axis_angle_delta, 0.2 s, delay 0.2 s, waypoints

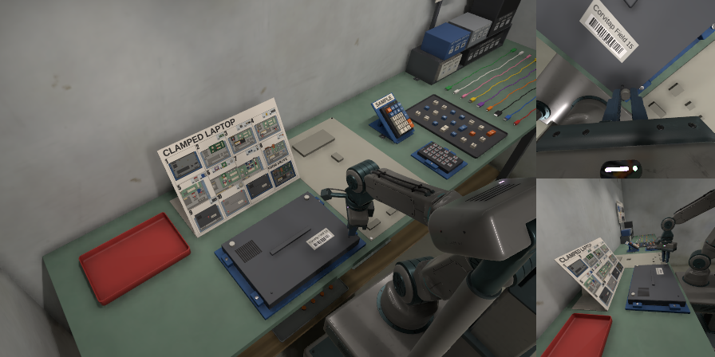R 278 50 78, 0 -1 -100, 80 -60 1, 14. Base. Camera -131 597 986, 58 -37 -73, -56 -83 -2

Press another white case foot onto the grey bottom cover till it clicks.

position: -0.3 0.6 -1.0; rotation: 0.75 0.12 0.65 0.9; gripper: 0.0
base: 0.0 0.0 0.1
